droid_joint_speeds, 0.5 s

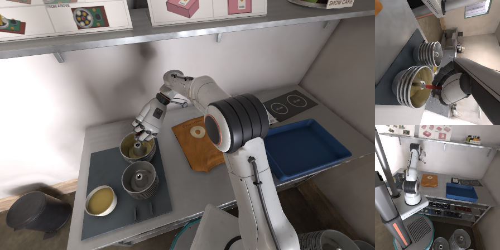R joints -49 40 76 -96 -109 32, 303 584 1061, -26 64 -72, -92 -40 -3, 7, tips 21 53 175, 33 82 177, 10 81 180, -14 61 80, -31 59 72. Torso joints 583. Base. Head 26 50. Camera 10 193 1645, 58 28 -77, 44 -90 0

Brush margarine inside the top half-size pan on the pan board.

[-0.03, -0.17, 0.35, -0.08, 0.19, -0.21, 1.00, 0.000, -0.003, 0.002, 0.001, 0.000, 0.000, -0.001, 0.000, 0.000, 0.000, 0.000, 0.000, 0.000, 0.000, 0.000, 0.000, 0.000, 0.000, 0.000, 0.00, 0.00]
